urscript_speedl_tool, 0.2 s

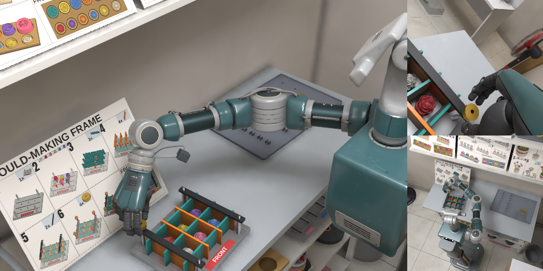R -159 937 868, 0 100 1, -31 1 -95, 35, tips 15 22 125, 24 71 126, 6 72 126, -9 40 66, -21 39 60. Base. Camera 1034, 0 61 79, 100 1 0

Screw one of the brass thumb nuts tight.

speedl(in_tool([0.000, -0.011, 0.008, 0.00, 0.00, 0.00]), a=5)
rq_move(197)
set_thumb([-0.002, 0.043, 0.001])
set_index([0.001, -0.037, -0.002])
set_middle([0.000, -0.041, 0.000])
set_ring([0.000, 0.000, 0.000])
set_little([0.000, 0.000, 0.000])
set_base([0.000, 0.000, 0.00])
